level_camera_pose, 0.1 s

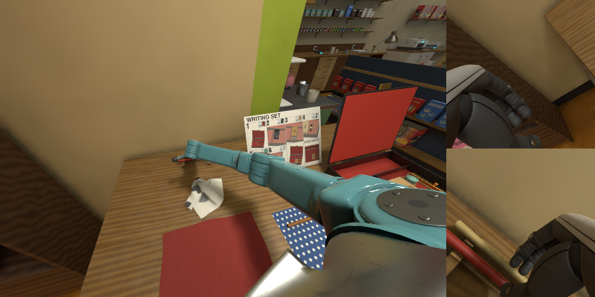R -151 527 591, -4 97 25, -16 -25 95, 20, tips 15 29 124, 21 64 125, 4 65 125. L -495 370 -12, 0 100 1, 47 1 -88, 23, tips 15 -28 124, 21 -66 125, 4 -66 125. Base. Head -36 39. Camera 1376, 0 63 78, 100 0 0
R462632398496597525484475595020t500500500i500500500m500500500 L376593247500600501547501412023t500500500i500500500m500500500 B500500500 E500500

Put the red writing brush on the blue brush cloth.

R462634398496597525484475595020i500501501 Lm499500499 E501500
